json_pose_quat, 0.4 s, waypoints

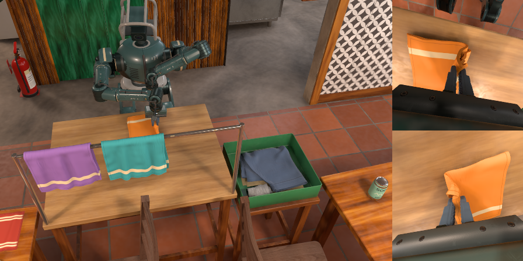R 460 6 884, -12 -8 -99, -1 -100 8, 13. L 328 9 884, 13 -7 -99, 2 100 -6, 7. Base. Camera 1939 -112 2242, -70 17 -69, 22 98 1
{"right": {"position": [0.460, 0.006, 0.884], "rotation": [0.041, 0.997, -0.009, -0.059], "gripper": 0.013}, "left": {"position": [0.328, 0.009, 0.884], "rotation": [0.067, 0.010, 0.997, -0.033], "gripper": 0.007}, "base": [0.000, 0.000, 0.000]}

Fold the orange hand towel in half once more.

{"right": {"position": [0.459, -0.045, 0.884], "rotation": [-0.029, 0.998, -0.004, -0.060], "gripper": 0.007}, "left": {"position": [0.327, -0.042, 0.884], "rotation": [0.069, 0.013, 0.997, 0.036], "gripper": 0.005}}
